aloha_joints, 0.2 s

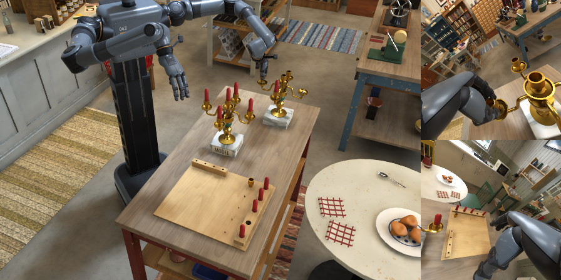R joints 79 45 -47 90 -123 91 -127, 607 -25 423, 0 0 -100, 100 0 0, 96, tips 17 -13 122, 29 106 123, 6 107 125, -18 107 121. L joints 51 92 -61 87 -107 105 -37, 447 522 252, 6 5 -100, 71 -71 1, 18, tips 17 -27 124, 25 -62 125, 6 -63 124, -14 -43 56. Torso joints 796. Base. Camera 1781 -550 1205, -67 39 -63, 50 87 0
[0.897, 1.599, -1.067, 1.516, -1.869, 1.840, -0.642, 0.19, 0.017, -0.027, 0.124, 0.025, -0.062, 0.125, 0.006, -0.063, 0.124, -0.014, -0.043, 0.056, 1.379, 0.780, -0.827, 1.563, -2.146, 1.592, -2.219, 1.00, 0.017, -0.013, 0.122, 0.029, 0.106, 0.123, 0.006, 0.107, 0.125, -0.018, 0.107, 0.121, 0.796, 0.000, 0.000, 0.000]

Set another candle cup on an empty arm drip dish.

[0.888, 1.591, -1.071, 1.513, -1.873, 1.828, -0.635, 0.03, 0.019, -0.040, 0.120, 0.024, -0.054, 0.123, 0.006, -0.058, 0.122, -0.013, -0.043, 0.056, 1.378, 0.781, -0.827, 1.564, -2.146, 1.592, -2.219, 1.00, 0.017, -0.013, 0.122, 0.029, 0.106, 0.124, 0.006, 0.107, 0.125, -0.018, 0.107, 0.121, 0.796, 0.000, 0.000, 0.000]
